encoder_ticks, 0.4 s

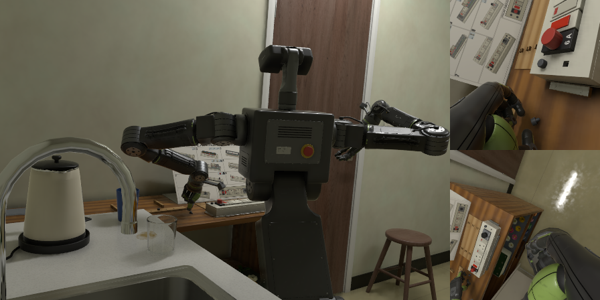R joints 91 121 -70 131 -48 82 -85, 238 -318 332, 8 94 -33, 34 -34 -88, 96, tips 15 -12 123, 21 106 124, 4 106 125, -13 107 122, -28 104 102. L joints 64 68 -108 133 7 -68 69, 362 267 19, 10 31 -95, -96 30 0, 11, tips 17 -29 106, 18 -65 108, 7 -44 74, -10 -40 66, -22 -39 60. Torso joints 456. Base. Camera -1418 559 534, 96 -23 -14, -23 -97 6
3087,3423,1250,3533,1506,2983,1085,96,15,-12,123,21,106,124,4,106,125,-13,107,122,-28,104,102,2777,2818,818,3563,2129,1276,2829,11,17,-29,106,18,-65,108,7,-44,74,-10,-40,66,-22,-39,60,456,0,0,2048

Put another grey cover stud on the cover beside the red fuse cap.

3087,3423,1250,3533,1506,2983,1086,96,15,-12,123,21,106,124,4,106,125,-13,107,122,-28,104,102,2832,2966,807,3446,2481,1767,2639,11,18,-28,106,18,-65,108,7,-44,74,-10,-40,66,-21,-39,60,456,0,0,2048
